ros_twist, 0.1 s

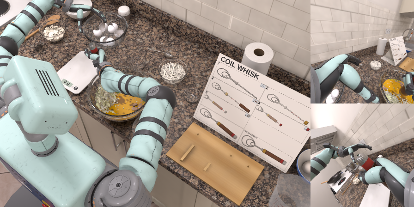R 412 325 246, -27 95 -13, 96 27 -2, 0, tips 18 50 94, 19 33 59, 5 31 55. L 528 383 269, -23 -70 -68, -95 31 0, 81, tips 13 15 101, 17 -93 102, 4 -94 103. Base. Camera -139 -480 1197, 45 37 -81, 61 -79 -2

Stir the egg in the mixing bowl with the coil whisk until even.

right_twist: {linear: {x: -0.140, y: -0.068, z: -0.004}, angular: {x: 0.00, y: 0.00, z: 0.00}}
right_gripper: {position: 0.000}
right_thumb: {thumb_x: 0.000, thumb_y: 0.000, thumb_z: 0.000}
right_index: {index_x: 0.000, index_y: 0.000, index_z: 0.000}
right_middle: {middle_x: 0.000, middle_y: 0.000, middle_z: 0.000}
left_twist: {linear: {x: 0.000, y: 0.000, z: 0.000}, angular: {x: 0.00, y: 0.00, z: 0.00}}
left_gripper: {position: 0.081}
left_thumb: {thumb_x: 0.000, thumb_y: 0.000, thumb_z: 0.000}
left_index: {index_x: 0.000, index_y: 0.000, index_z: 0.000}
left_middle: {middle_x: 0.000, middle_y: 0.000, middle_z: 0.000}
cmd_vel: {linear: {x: 0.000, y: 0.000}, angular: {z: 0.00}}
